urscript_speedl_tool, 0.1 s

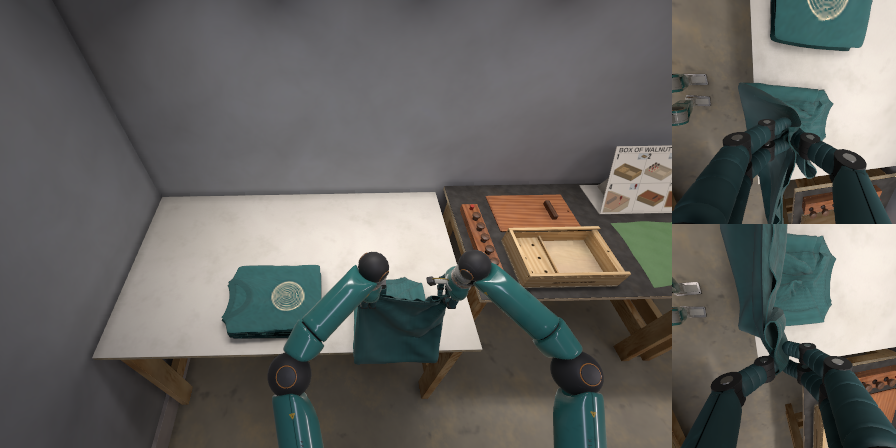R 315 901 495, -2 98 20, -1 -20 98, 0, tips 0 -7 146, 12 6 147, -12 4 147. L 86 907 489, 0 98 18, -1 -18 98, 0, tips 0 13 144, 12 0 147, -12 0 146. Base. Camera 1201, 0 76 65, 100 1 0

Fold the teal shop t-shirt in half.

speedl(in_tool([-0.006, 0.103, 0.074, -0.18, -0.02, -0.01]), a=5) # right
rq_move(255) # right
set_thumb([0.000, 0.000, 0.000]) # right
set_index([0.000, 0.000, 0.000]) # right
set_middle([0.000, 0.000, 0.000]) # right
speedl(in_tool([0.003, 0.100, 0.074, -0.17, -0.03, -0.01]), a=5) # left
rq_move(255) # left
set_thumb([0.000, 0.000, 0.000]) # left
set_index([0.000, 0.000, 0.000]) # left
set_middle([0.000, 0.000, 0.000]) # left
set_base([0.000, 0.000, 0.00])
